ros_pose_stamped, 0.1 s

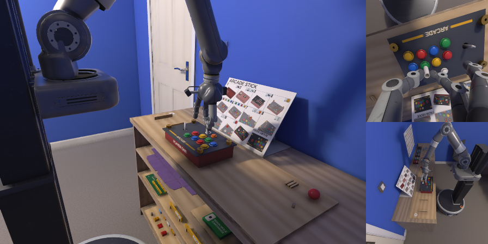R 523 -36 148, 3 6 -100, 36 93 7, 8, tips 0 -17 176, 30 94 176, 0 14 178, -30 95 176. Base. Camera -5 -688 477, 49 79 -36, 85 -53 1
pose: {position: {x: 0.5229, y: -0.0358, z: 0.1476}, orientation: {x: 0.184, y: 0.982, z: 0.034, w: 0.008}}
gripper: {position: 0.0084}
thumb: {thumb_x: 0.0000, thumb_y: -0.0173, thumb_z: 0.1758}
index: {index_x: 0.0303, index_y: 0.0939, index_z: 0.1759}
middle: {middle_x: 0.0000, middle_y: 0.0144, middle_z: 0.1781}
ring: {ring_x: -0.0303, ring_y: 0.0949, ring_z: 0.1760}
base: {forward: 0.0000, left: 0.0000, turn_left: 0.000}

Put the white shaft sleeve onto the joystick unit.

pose: {position: {x: 0.5202, y: 0.0157, z: 0.1569}, orientation: {x: 0.176, y: 0.984, z: 0.037, w: 0.005}}
gripper: {position: 0.0000}
thumb: {thumb_x: 0.0000, thumb_y: -0.0096, thumb_z: 0.1730}
index: {index_x: 0.0303, index_y: 0.0940, index_z: 0.1758}
middle: {middle_x: 0.0000, middle_y: 0.0027, middle_z: 0.1740}
ring: {ring_x: -0.0303, ring_y: 0.0948, ring_z: 0.1761}
base: {forward: 0.0001, left: 0.0000, turn_left: 0.000}
